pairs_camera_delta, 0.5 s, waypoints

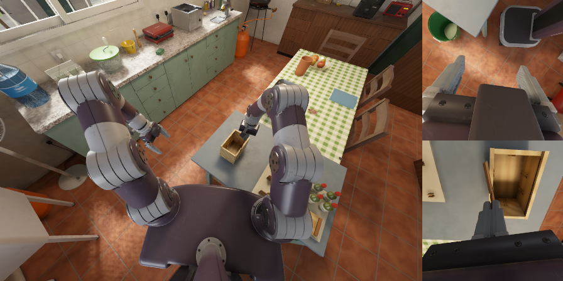R 206 -19 848, 0 53 85, -91 -34 22, 3. L -253 16 745, 39 56 73, -24 83 -51, 94. Base. Camera 948, 0 -53 -85

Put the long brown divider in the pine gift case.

R: position x=-50 y=-17 z=+11 rotation rx=+0.1 ry=+6.7 rz=+11.5 grip=-3 | L: position x=+0 y=+0 z=+0 | base forward=+0 left=+0 turn_left=+0.0
